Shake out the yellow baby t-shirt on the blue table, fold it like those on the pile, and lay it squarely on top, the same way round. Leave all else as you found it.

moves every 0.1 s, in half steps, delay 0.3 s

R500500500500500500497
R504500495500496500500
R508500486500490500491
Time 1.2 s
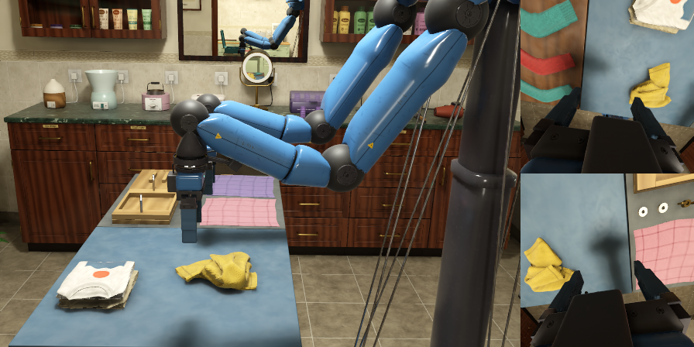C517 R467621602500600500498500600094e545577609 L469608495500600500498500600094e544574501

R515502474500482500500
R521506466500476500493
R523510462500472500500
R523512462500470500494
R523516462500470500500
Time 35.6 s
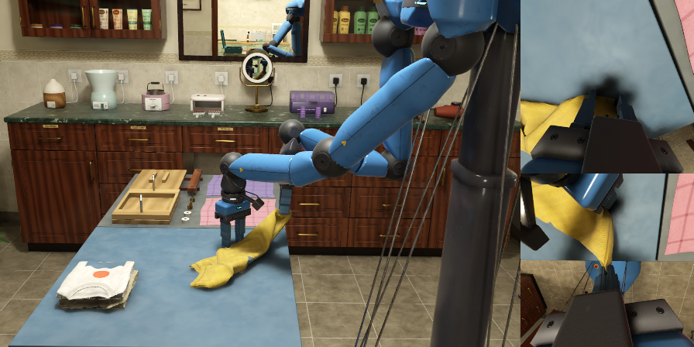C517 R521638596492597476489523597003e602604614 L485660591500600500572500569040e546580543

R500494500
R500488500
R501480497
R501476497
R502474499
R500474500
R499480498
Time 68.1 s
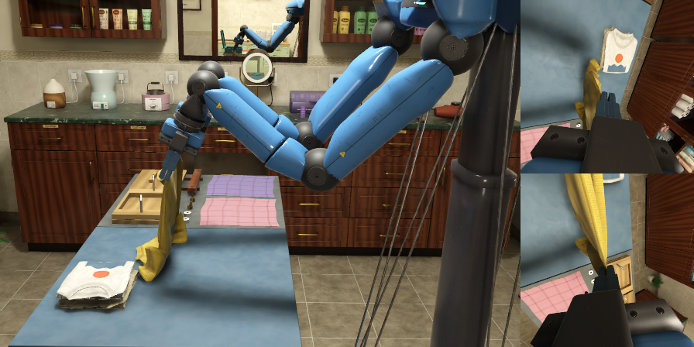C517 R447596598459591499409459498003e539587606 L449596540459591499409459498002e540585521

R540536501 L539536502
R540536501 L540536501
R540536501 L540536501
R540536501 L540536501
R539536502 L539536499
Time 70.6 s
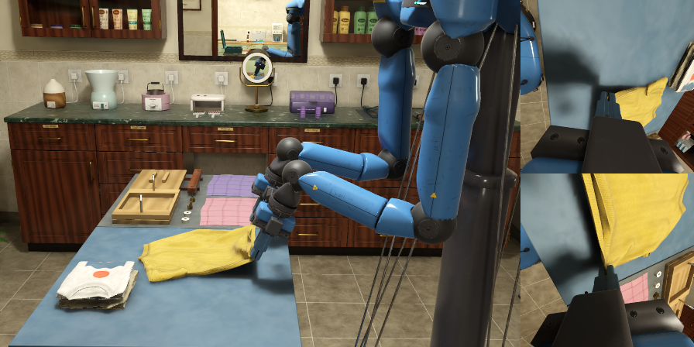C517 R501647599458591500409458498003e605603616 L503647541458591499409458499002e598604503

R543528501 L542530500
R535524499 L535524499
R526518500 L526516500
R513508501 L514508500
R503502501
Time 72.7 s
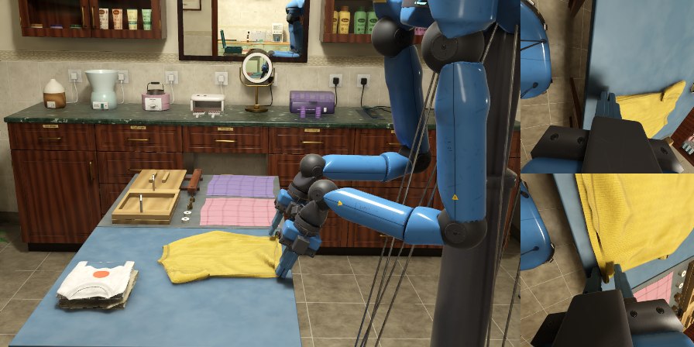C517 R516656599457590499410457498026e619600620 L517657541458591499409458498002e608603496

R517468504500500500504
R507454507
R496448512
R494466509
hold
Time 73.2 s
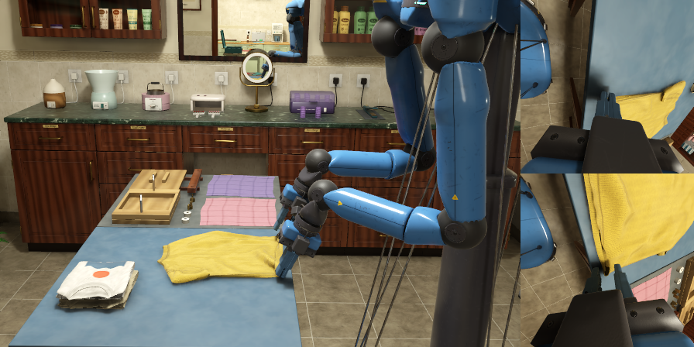C517 R520651600457591499410457498030e623599621 L517657541458591499409458498002e608603496

hold
hold
R486496504501500494500
R469490510501500490503
R448488516500500486500
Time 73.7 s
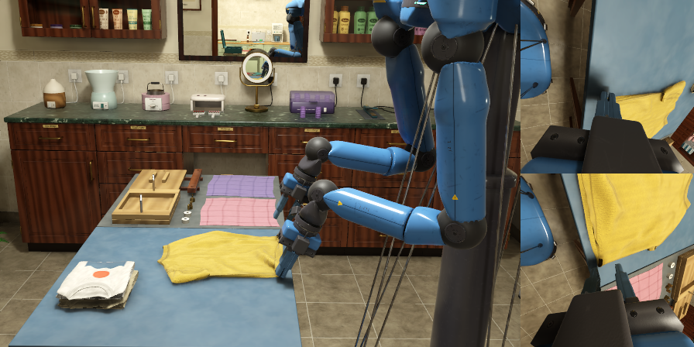C517 R519645601457591499410457498030e622599620 L517657541458591499409458498002e608603496

R434488520502500480505
R430490520501502478500
R431494517501502478507
R431498515501500478500
R430500513502500480500
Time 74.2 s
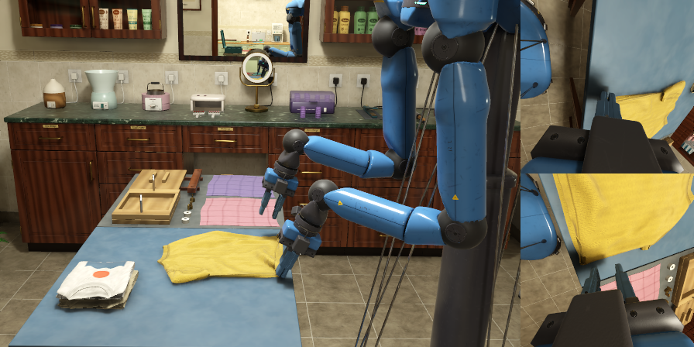C517 R505642606471596499404471498035e600604614 L517657541458591499409458498002e608603496

R431506510501500483500
R430512509501500483500
R429516507501500483500
R430520506500500486503
R446520503500500488500
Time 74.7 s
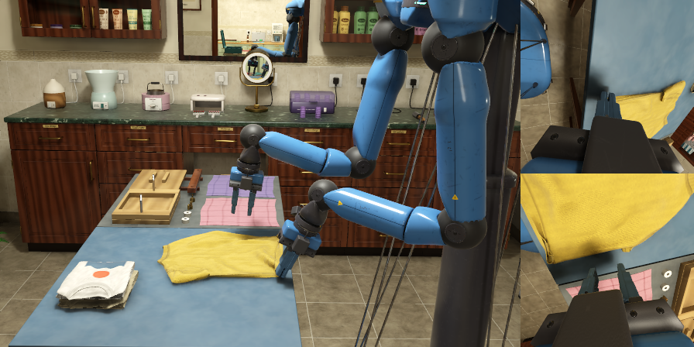C517 R486644609490599500401490498037e570602612 L517657541458591499409458499002e608603496

R462514503500500493500
R481506500501500497500
hold
R502500499500500500500
hold
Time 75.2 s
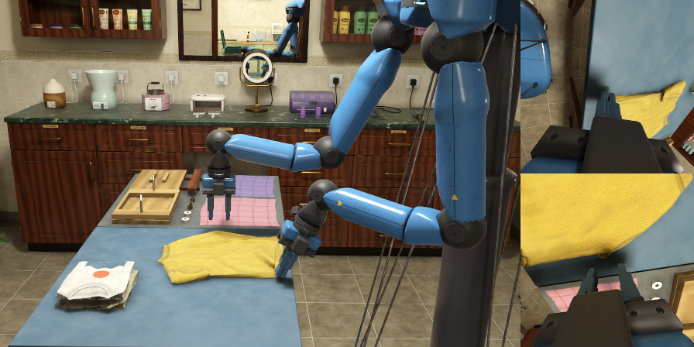C517 R473648610500600500400500498040e553595612 L517657541458591499409458499002e608603496

hold
hold
R502508496
R505516490
R507520489
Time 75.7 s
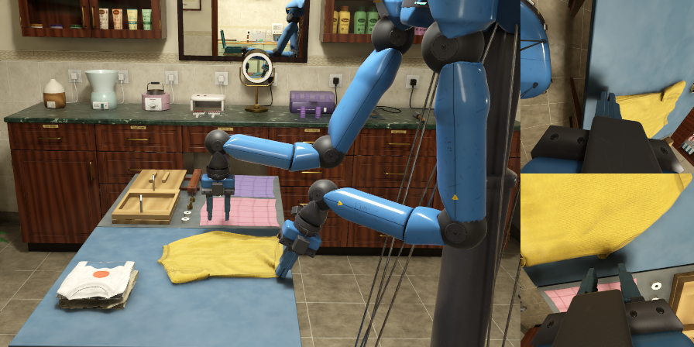C517 R473648610500600500400500498040e553595612 L517657541458591499409458498002e608603496

R506522491
R503522493498500501500
R500522496
R499522498
R500522500
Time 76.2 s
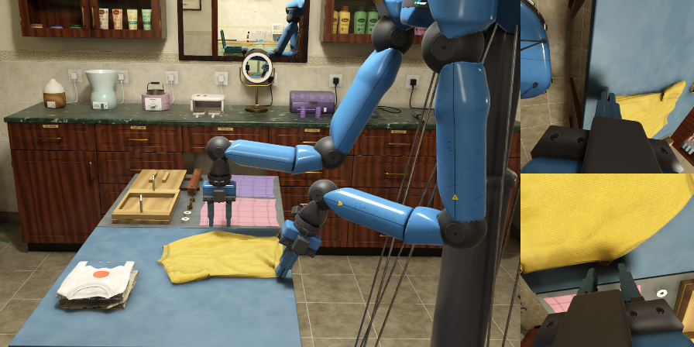C517 R474654607500600500400500498040e554596611 L517657541458591499409458498002e608603496

hold
R500502500500500500497
hold
hold
hold
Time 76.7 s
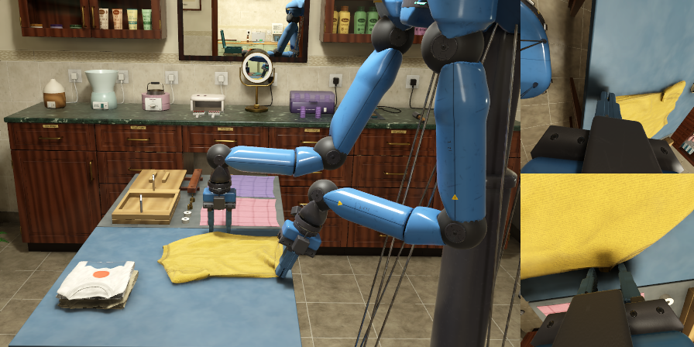C517 R474658607500600500400500498040e554596611 L517657541458591499409458498002e608603496

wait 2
R502500499
hold
R500500500
hold
R500502500
R500506500
R500508500
R500508500
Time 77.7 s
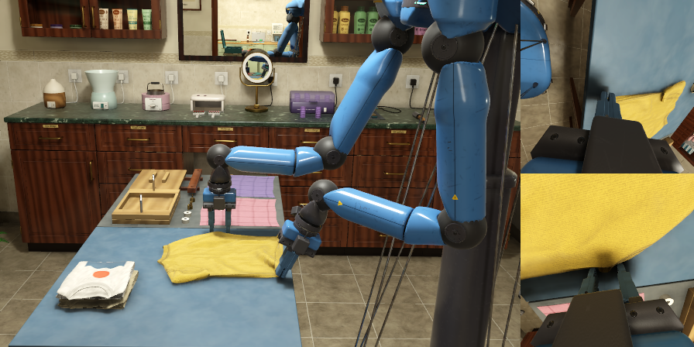C517 R474658607500600500400500498037e554596611 L517657541458591499409458498002e608603496

R500508500
R502508499
R502510499
R500500500
hold
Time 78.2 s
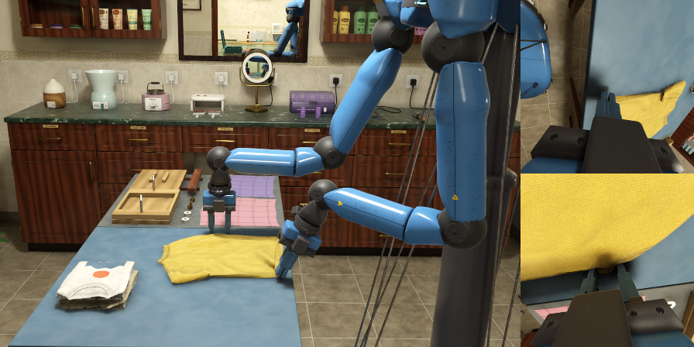C517 R474660607500600500400500498037e554596611 L517657541458591499409458498002e608603496

hold
hold
hold
hold
R502500499500500500496
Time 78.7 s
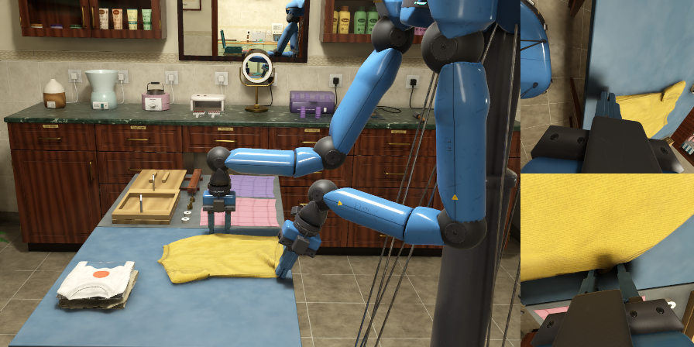C517 R474660607500600500400500498037e554596611 L517657541458591499409458498002e608603496

hold
R500504500502500499494
R500504500502500499490
R502506499500500500496
R503506501
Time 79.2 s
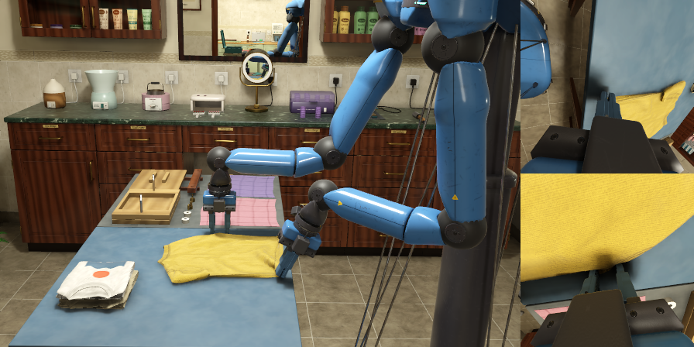C517 R474660607500600500400500498031e554596611 L517657541458591499409458498002e608603496

R503504501
hold
hold
hold
R500506500500500500495
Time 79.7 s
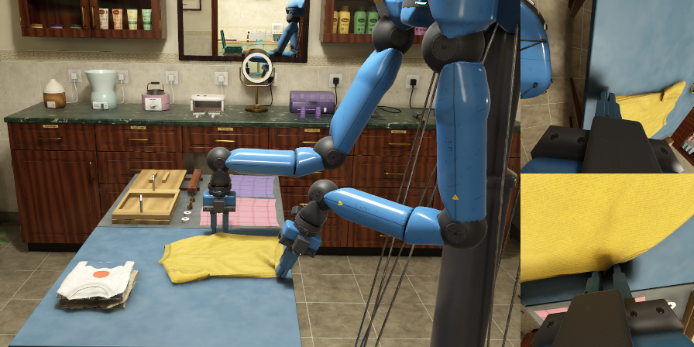C517 R474660607500600500400500498027e554596611 L517657541458591499409458498002e608603496

hold
R501504502502500499493
R501504502502500499504
R501504502500500500496
hold
R503506501502500499495
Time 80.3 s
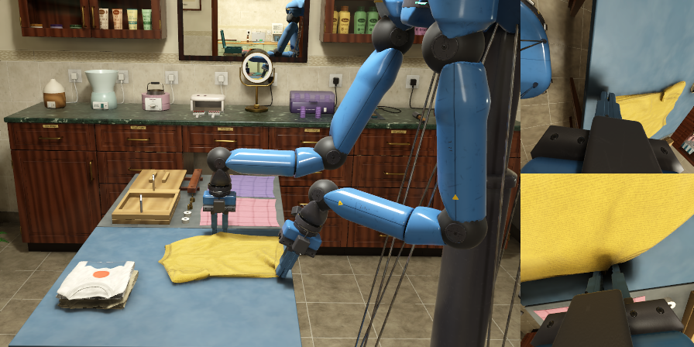C517 R474660607499600500400499498020e554596611 L517657541458591499409458498002e608603496

hold
R502504499499500498496
R500504500499500498500
R501504502
hold
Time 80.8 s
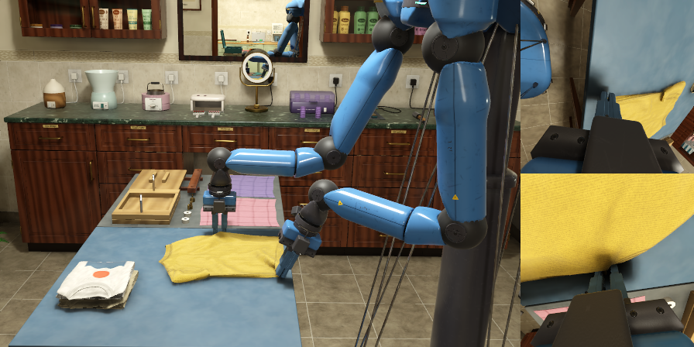C517 R474660607499600500400499498011e554596611 L517657541458591499409458498002e608603496

R501506502
hold
hold
R501504502
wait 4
R501506502
hold
hold
R501504502
hold
hold
R503506501
hold
R501504502
hold
hold
R501506502
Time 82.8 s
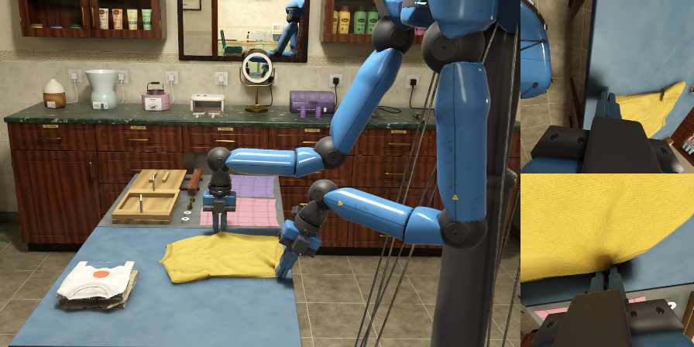C517 R474660607499600500400499498011e554596611 L517657541458591499409458498002e608603496

hold
hold
R501504502
hold
hold
R503506501
hold
hold
R501504502
hold
R501506502
hold
hold
R501504502
hold
hold
R503506501
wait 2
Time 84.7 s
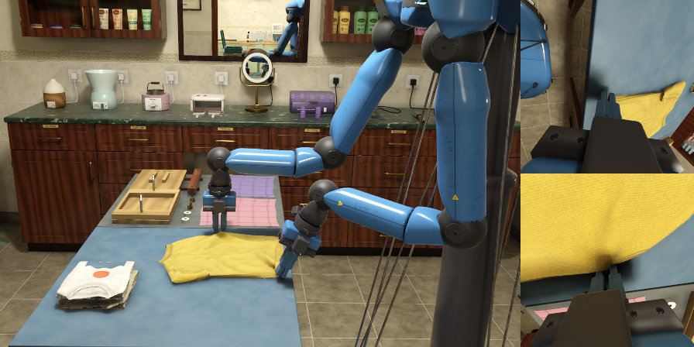C517 R474660607499600500400499498011e554596611 L517657541458591499409458498002e608603496

R501504502
hold
R500506500
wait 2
R501504502
hold
R501506502502500499496
hold
R503506501500500500496
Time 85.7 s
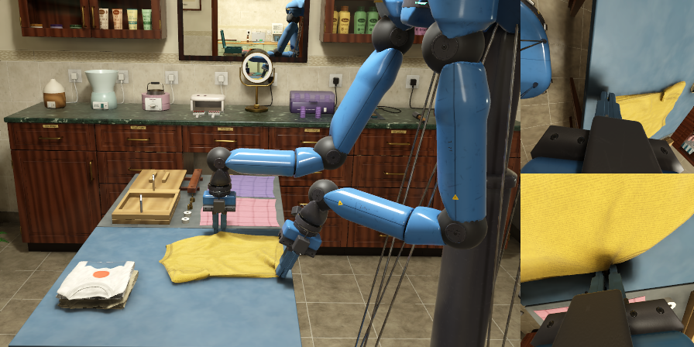C517 R474660607500600500400500498011e554596611 L517657541458591499409458498002e608603496

hold
hold
hold
hold
hold
hold
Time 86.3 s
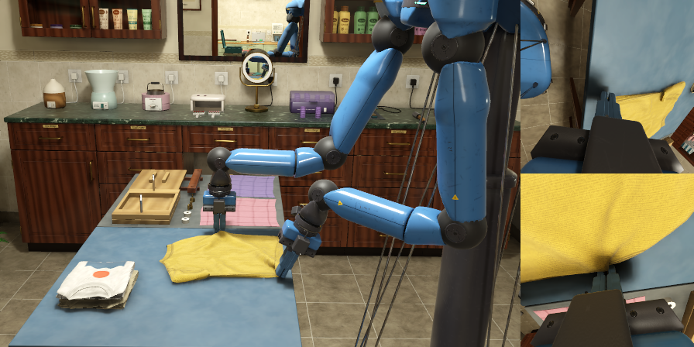C517 R474660607499600500400499498006e554596611 L517657541458591499409458498002e608603496

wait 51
R503500501501500497500
R505494504502502496500
R504486507502506499500
R507480507500512500500
R509478511500516500500
R510478513500516500500
R508480514500516500500
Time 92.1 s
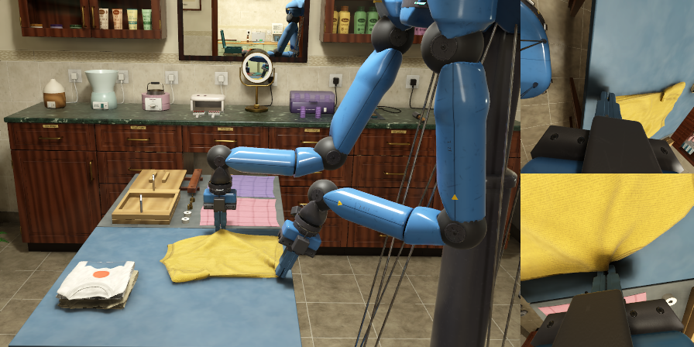C517 R475658608500600500400500503006e555596611 L517657541458591499409458499002e608603496

R507482512500516500500
R508482509502516499500
R508482509502518499500
R509484511500518500500
R509486511499516498500
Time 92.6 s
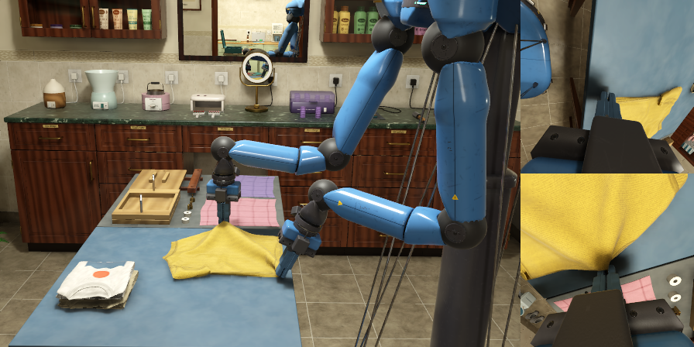C517 R478652611500600501402500518006e557597612 L517657541458591499409458498002e608603496

R507490507499512498500
R506494506500510500500
R504496502
hold
hold
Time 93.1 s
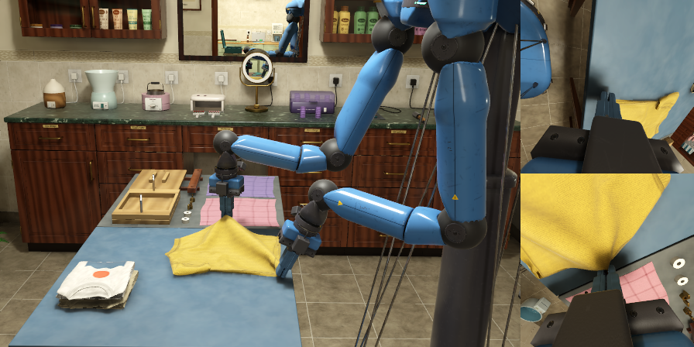C517 R480649613501600500405501532006e559598613 L517657541458591499409458498002e608603496

R500500500
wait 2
R498494497
R497486492500498500500
R496478486500494500500
R494474480498494501500
R492472476498494501500
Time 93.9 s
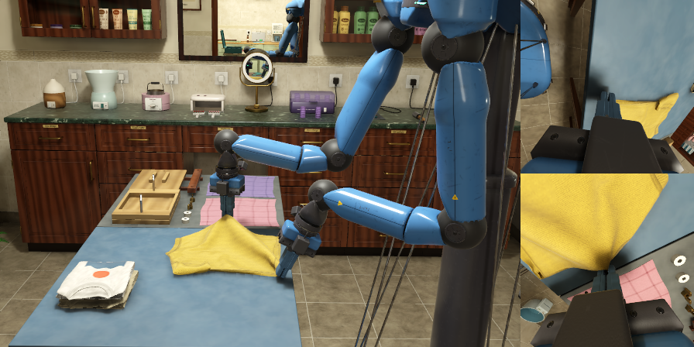C517 R479648613501600500405501532006e558598613 L517657541458591499409458499002e608603496

R492474476500494500500
R494476475503492501500
R493478474504492500500
R495480473506492499500
R495480473507492500500
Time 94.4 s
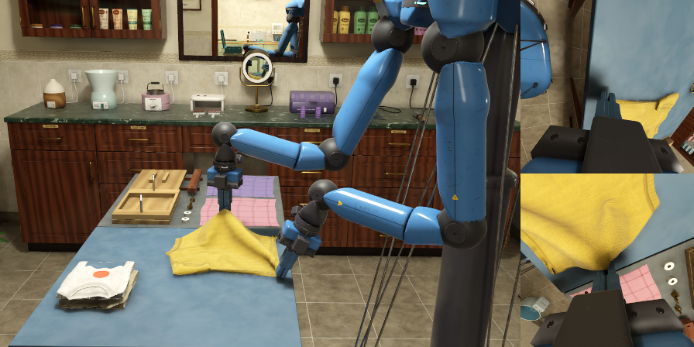C517 R478641607500600500403500526006e556597611 L517657541458591499409458498002e608603496

R494482471507492500500
R494486468507490500500
R495492470507492500500
R495498470509494499500
R497500469509494499500
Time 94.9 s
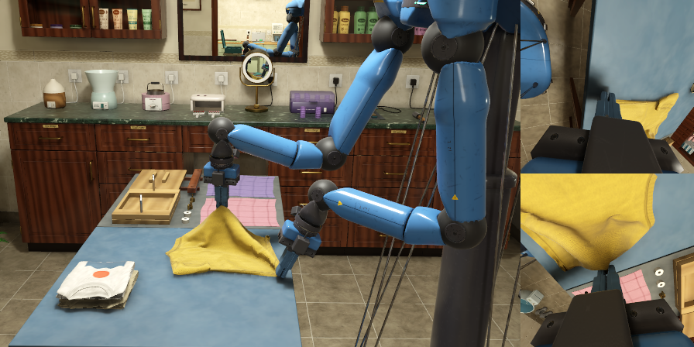C517 R476636600500600507402499518006e553595607 L517657541458591499409458498002e608603496

R497500469509494499500
R499500468509494499500
R499500468510494501500
R497500473507496500500
R497502480504496500500
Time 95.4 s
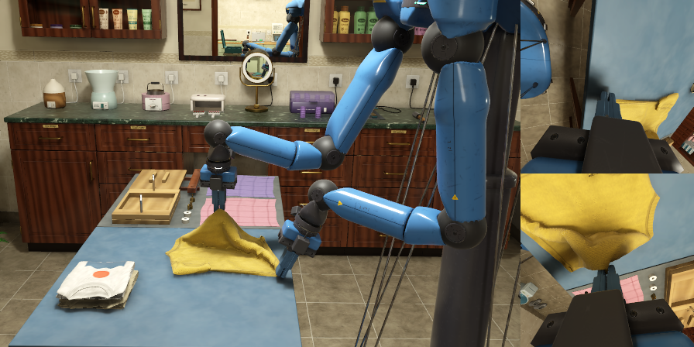C517 R475635591500599515401498512006e550593602 L517657541458591499409458499002e608603496

R501502490503498501500
hold
R500498500500500500500
hold
hold
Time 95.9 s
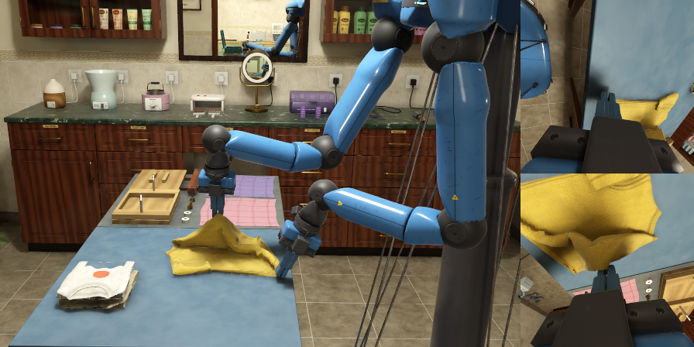C517 R475636586499598521400497508006e550593599 L517657541458591499409458498002e608603496

hold
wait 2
R500500507
R500502514497498499500
R498502520493498500500
R497504525492498498500
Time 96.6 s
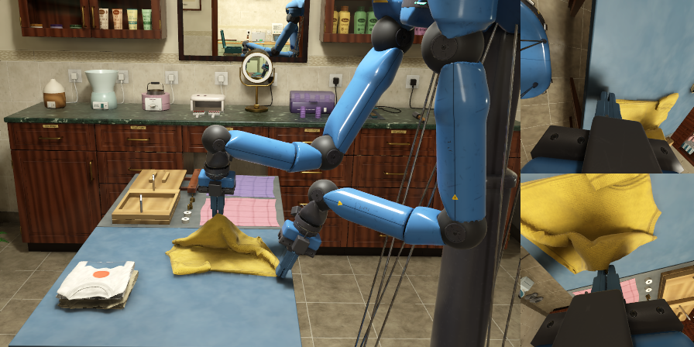C517 R475636586499598520400498508006e549593599 L517657541458591499409458498002e608603496

R496506528492498498500
R496508528493498500500
R497508525493498500500
R499508524493496500500
R499508524493496500500
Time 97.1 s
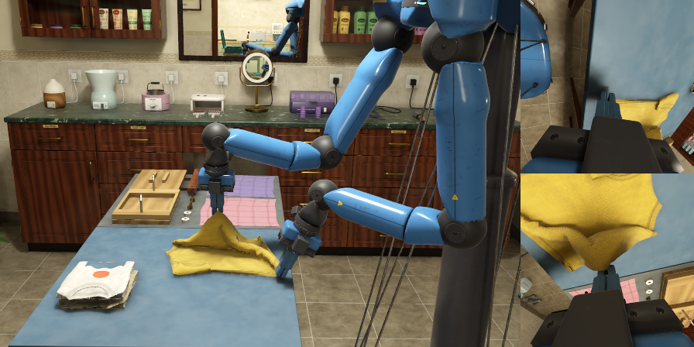C517 R474637592500599514400499506006e550594603 L517657541458591499409458499002e608603496

R497510525493496500500
R498512527493496500500
R500516526494496499500
R499518524494496499500
R498518523494494501500
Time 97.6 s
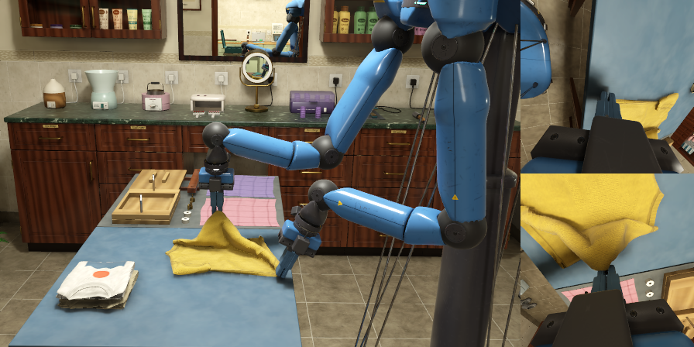C517 R473640599500600507400500503006e551594607 L517657541458591499409458498002e608603496

R499518522494494501500
R500520519496496500500
R500524514497498499500
R499526513
R498526508
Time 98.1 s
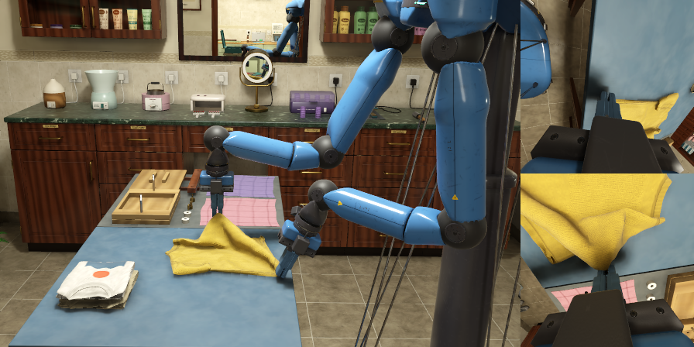C517 R473645606500600501400500498006e552595611 L517657541458591499409458498002e608603496

R498526504
R499526494
R498524485
R497522480
R496518479
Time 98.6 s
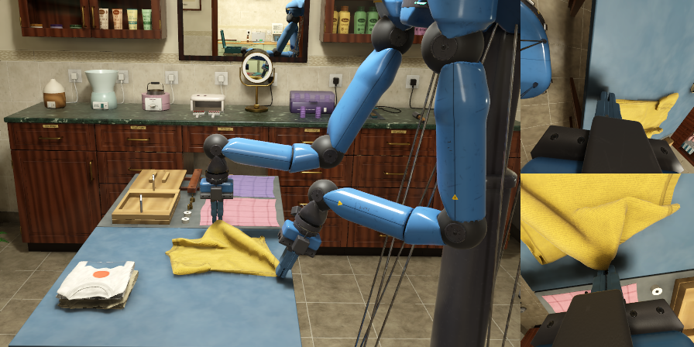C517 R472652608500600501400500498006e552595611 L517657541458591499409458499002e608603496

R497512480
R499506484
R500504493
hold
hold
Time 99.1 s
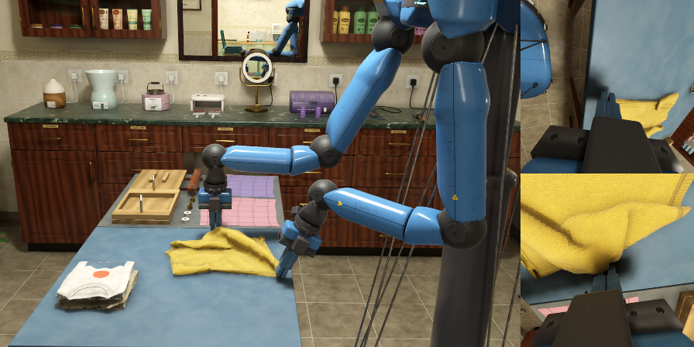C517 R471657603500600501400500498006e551594609 L517657541458591499409458498002e608603496

hold
hold
R500492500504500500500
R501482502512500500500
R502472503519500500500
R504468502524500501500
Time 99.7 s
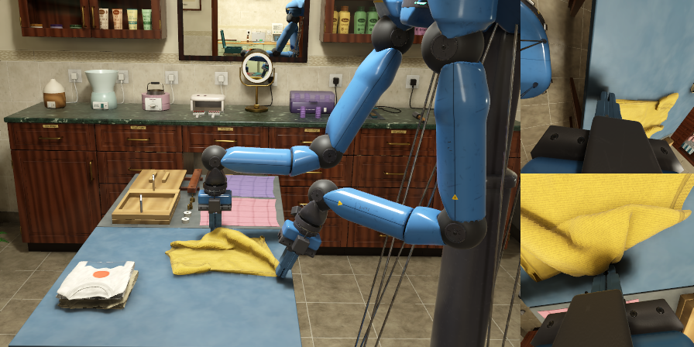C517 R471658602500600501400500498006e551594609 L517657541458591499409458499002e608603496

R502470503526500500500
R502478503526500500500
R501484502526500500500
R500490500526500500500
R500494500526500500500
